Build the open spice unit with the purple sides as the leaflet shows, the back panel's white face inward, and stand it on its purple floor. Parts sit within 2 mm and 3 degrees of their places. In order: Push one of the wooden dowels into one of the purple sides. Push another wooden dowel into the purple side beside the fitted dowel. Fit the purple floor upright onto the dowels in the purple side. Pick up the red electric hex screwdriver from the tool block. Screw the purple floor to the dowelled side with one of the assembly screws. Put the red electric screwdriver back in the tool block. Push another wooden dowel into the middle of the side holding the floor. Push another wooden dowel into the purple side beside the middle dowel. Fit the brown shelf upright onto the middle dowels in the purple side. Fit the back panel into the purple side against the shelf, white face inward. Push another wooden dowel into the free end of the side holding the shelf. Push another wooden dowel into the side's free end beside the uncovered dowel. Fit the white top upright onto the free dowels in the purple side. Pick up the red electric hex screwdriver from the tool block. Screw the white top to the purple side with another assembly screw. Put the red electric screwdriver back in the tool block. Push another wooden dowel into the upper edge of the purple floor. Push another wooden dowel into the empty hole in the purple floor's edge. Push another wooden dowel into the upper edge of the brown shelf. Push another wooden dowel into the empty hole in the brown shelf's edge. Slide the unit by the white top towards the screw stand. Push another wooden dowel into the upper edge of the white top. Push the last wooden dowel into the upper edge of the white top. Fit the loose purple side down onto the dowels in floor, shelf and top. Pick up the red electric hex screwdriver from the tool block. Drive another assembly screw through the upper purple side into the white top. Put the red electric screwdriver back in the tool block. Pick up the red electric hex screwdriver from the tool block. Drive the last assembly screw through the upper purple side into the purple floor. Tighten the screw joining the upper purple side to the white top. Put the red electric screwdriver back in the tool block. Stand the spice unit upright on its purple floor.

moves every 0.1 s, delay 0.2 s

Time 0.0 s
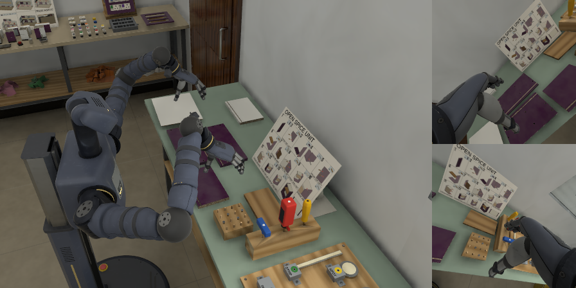C539 R507731498500600500599500515096t515488623i521606624m504606625r487607622l472604602e473710418 L472727605500600500401500485096t515512623i521394624m504394625r487393622l472396602e397724643

hold
R500498500 L500498500
R500492500e500492500 L500492500e500492500
R500483500e500483500 L500483500e500483500
R499476500e500477500 L499476500e501477500
R499473499e500476501 L499473499e502475499
R500474499e499477501 L500475499e501476499
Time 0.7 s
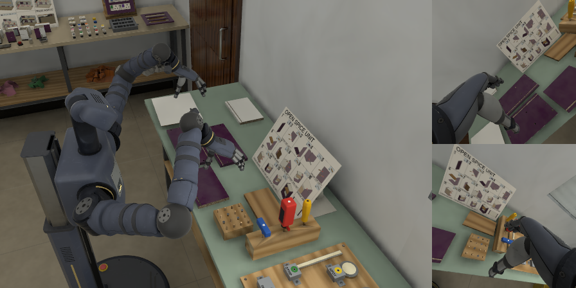C539 R507726498500600500599500515096t515488623i521606624m504606625r487607622l472604602e473707419 L472721605500600500401500485096t515512623i521394624m504394625r487393622l472396602e397721643

R500480500e500480500 L500480500e500480500
R500481500e500480500 L500480500e500481500
R500481500e500480500 L500480500e500480500
R500480500e500480500 L500481500e500480500
R500483500e501481499 L500483500e499481501
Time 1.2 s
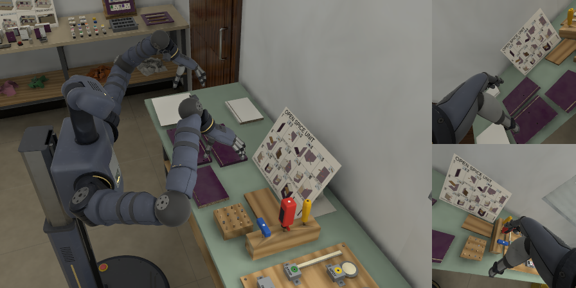C539 R507714498500600500599500515096t515488623i521606624m504606625r487607622l472604602e473695419 L472709605500600500401500485096t515512623i521394624m504394625r487393622l472396602e398709643

R500489500e501485498 L500488500e497485501
hold
hold
hold
R500498500
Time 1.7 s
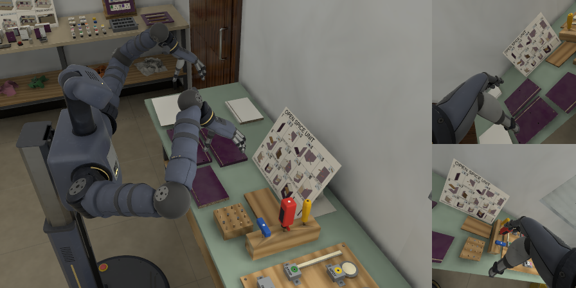C539 R507708498500600500599500515096t515488623i521606624m504606625r487607622l472604602e473686418 L472703605500600500401500485096t515512623i521394624m504394625r487393622l472396602e397700643

hold
hold
Li501500500r500505501
Lm501500500r500528499l501515506
Li502500500m502500500r501560478l505546502
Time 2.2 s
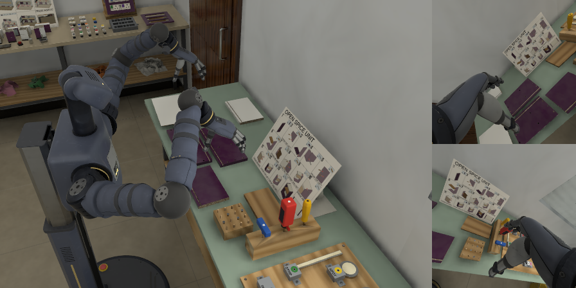C539 R507708498500600500599500515096t515488623i521606624m504606625r487607622l472604602e473686418 L472703605500600500401500485096t515512623i521394624m504394625r487393622l472396602e397700643

Lr502559452l507563478
Lr504535447l506548454
Ll503520458
Lr500500488l501501479
Lr500500497l500499493
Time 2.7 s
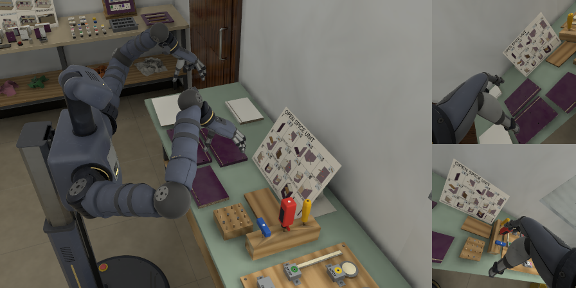C539 R507708498500600500599500515096t515488623i521606624m504606625r487607622l472604602e473686419 L472703605500600500401500485096t515512623i523394624m506394625r490460573l479463574e397700643

L500504501t500495501i501508501m500505500l501499497
L499514503
L498522505i500507501m500505500
L498525506t500493500i500505500m500505500
L498526506i500505500m500505500
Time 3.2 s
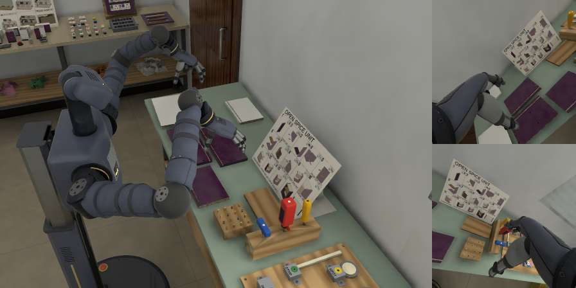C539 R507708498500600500599500515096t515488623i521606624m504606625r487607622l472604602e473686419 L472706605500600500401500485094t515508624i524401625m506398625r490460566l479461560e396702644

L499525505t500494500i500504500m500505500
L499525505t500494500i500504500m500505500
L499525505t500493500i500505500m501505500
L499525506t500494500m501505500
L499525506t500494500i500504500m500505500
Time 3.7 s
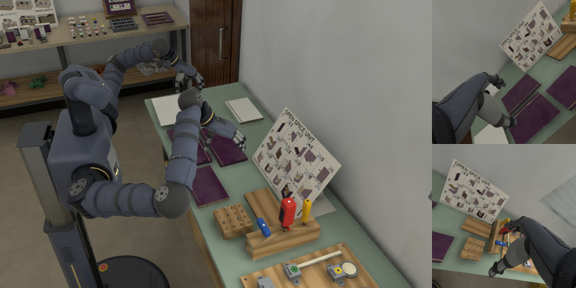C539 R507708498500600500599500515096t515488623i521606624m504606625r487607622l472604602e473686419 L471719608500600500401500485079t515500624i524408626m506405625r490460566l479461560e389710645

L498525506t500494500i500505500m500505500
L498525505t500494500m500505500
L499525505t500495500i500505500m500505500
L499525506t500495500i500505500m500505500
L499525505t500496500i500505500m500505500
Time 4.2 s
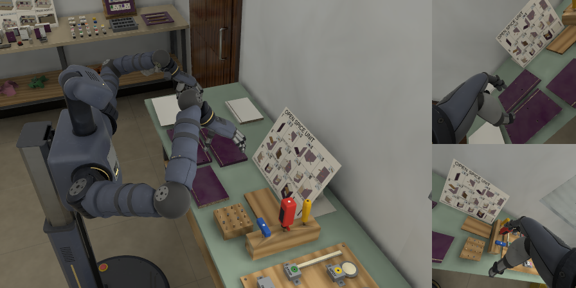C539 R507708498500600500599500515096t515488623i521606624m504606625r487607622l472604602e473686418 L471734612500600500401500485060t515490624i524416625m506413625r490460566l479461560e382716646

L499525505t500496500i500505500m500505500
L498525506t500496500i500505500m500505500
L498525506i500505500m500505500
L499525505t500497500i500505500m500505500
L499525505t500497500i500505500m500505500
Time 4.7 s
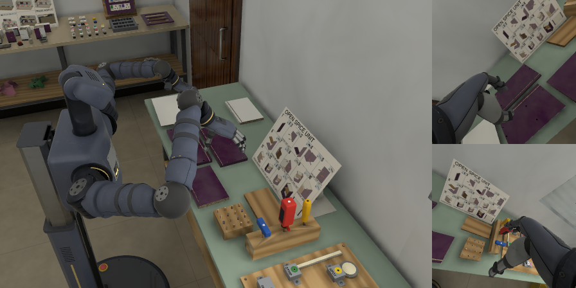C539 R507708498500600500599500515096t515488623i521606624m504606625r487607622l472604602e473686418 L470748615500600500401500485046t515484624i524424626m506421625r490460566l479461560e376720645

L499526506t500497500i500505500m500505500
L499525506t500496500i500505500m500505500e491507497
L498525505i500505500m500505500
L499524505t500496500i500505500m500505500
L498526505t500496500i500506500m500505500
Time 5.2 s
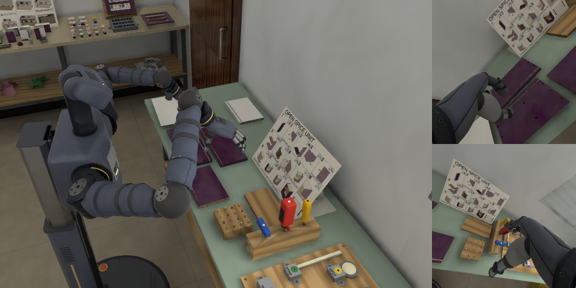C539 R507708498500600500599500515096t515488623i521606624m504606625r487607622l472604602e473686419 L469762618500600500401500485034t515479624i524431626m506429625r490460566l479461560e371723644

L499525506t500496500i500506500m500505500
L499525506t500496500i500506500m500505500
L499525506t500496500i500506500m500505500
L498525505t500496500i500506500m500505500
L499525505t500496500i500506500m500505500
